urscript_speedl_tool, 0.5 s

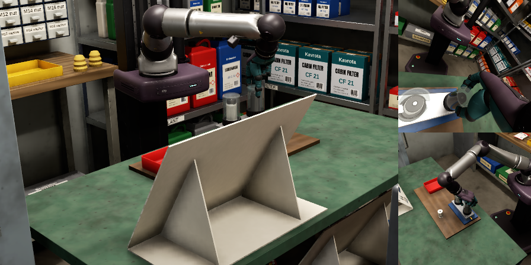R 152 490 1725, 0 100 0, -17 0 99, 43, tips 14 17 124, 24 75 126, 5 75 125, -10 43 56, -22 41 51. Base. Camera 629, -1 34 94, 100 3 0

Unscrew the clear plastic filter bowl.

speedl(in_tool([0.000, 0.001, -0.001, 0.01, 0.00, 0.48]), a=5)
rq_move(114)
set_thumb([-0.002, -0.056, 0.009])
set_index([0.001, 0.037, 0.005])
set_middle([-0.001, 0.036, 0.007])
set_ring([0.000, 0.000, 0.000])
set_little([0.000, 0.000, 0.000])
set_base([0.000, 0.000, 0.000])
